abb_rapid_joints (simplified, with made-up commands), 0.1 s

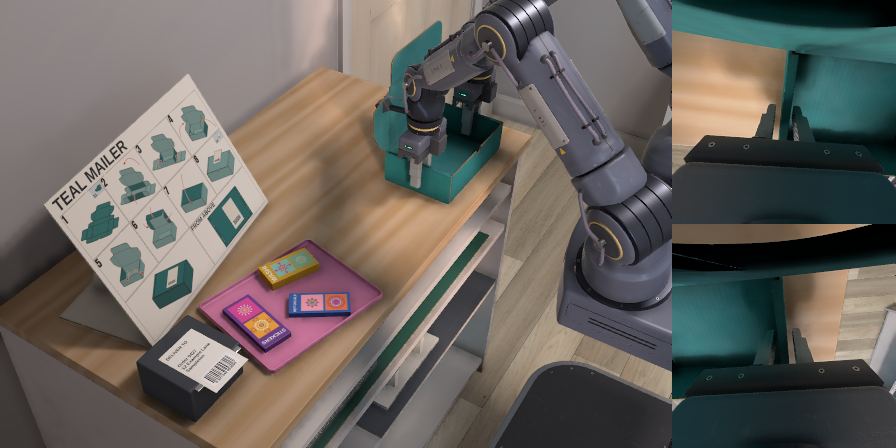R joints -24 48 -32 94 5 43 -2, 505 -186 37, 0 0 -100, 0 -100 0, 24. L joints -25 54 -8 87 -17 47 32, 507 40 38, 0 0 -100, 0 -100 0, 23. Torso joints 514. Base. Camera -83 1233 1040, 42 -63 -65, -83 -55 0
T_ROB_R: MoveAbsJ [-24.3,48.5,-31.8,94.2,4.8,42.8,-1.5], v10, fine, tool0;
T_ROB_R: g_MoveTo 23.8;
T_ROB_L: MoveAbsJ [-24.8,53.5,-7.9,87.3,-17.1,47.3,31.9], v10, fine, tool0;
T_ROB_L: g_MoveTo 23.5;
Set_torso [514.2];
Set_base [0.0,0.0,0.0];

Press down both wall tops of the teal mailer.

T_ROB_R: MoveAbsJ [-27.7,43.0,-33.6,92.9,2.9,50.0,-0.1], v300, fine, tool0;
T_ROB_L: MoveAbsJ [-26.4,48.5,-7.4,85.8,-16.3,54.1,31.4], v300, fine, tool0;
